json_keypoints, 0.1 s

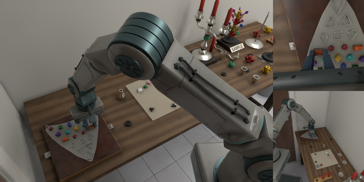R 531 -269 48, 0 1 -100, 88 47 1, 21. Base. Camera 381 229 746, -4 -70 -71, -100 3 2
{"arm": {"points": [530.7, -269.6, 167.6, 513.2, -278.4, 47.5, 549.3, -259.2, 47.8]}, "base": [0.0, 0.0, 0.000]}

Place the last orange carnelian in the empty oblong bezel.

{"arm": {"points": [530.6, -269.6, 162.5, 522.4, -273.5, 42.4, 540.1, -264.1, 42.6]}, "base": [-0.2, 0.0, 0.000]}
